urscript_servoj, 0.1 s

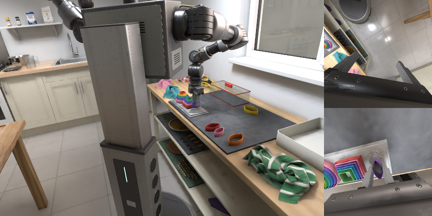R joints 77 21 -114 104 -65 -18 39, 428 -155 78, 0 0 -100, -73 -68 0, 25. L joints -7 132 10 112 -72 38 125, 380 507 499, 0 0 -100, 0 100 0, 110. Torso joints 850. Base. Camera -730 -452 589, 83 38 -40, 39 -92 -8
servoj([1.3505, 0.3589, -1.9861, 1.8137, -1.1347, -0.3146, 0.6800]) # right
rq_move(197) # right
servoj([-0.1243, 2.2985, 0.1802, 1.9586, -1.2616, 0.6624, 2.1813]) # left
rq_move(0) # left
set_torso([0.850])
set_base([0.000, 0.000, 0.0000])

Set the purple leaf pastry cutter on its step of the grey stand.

servoj([1.3419, 0.3582, -1.9886, 1.8021, -1.1269, -0.3192, 0.6697]) # right
rq_move(211) # right
servoj([-0.1252, 2.2990, 0.1807, 1.9584, -1.2613, 0.6625, 2.1816]) # left
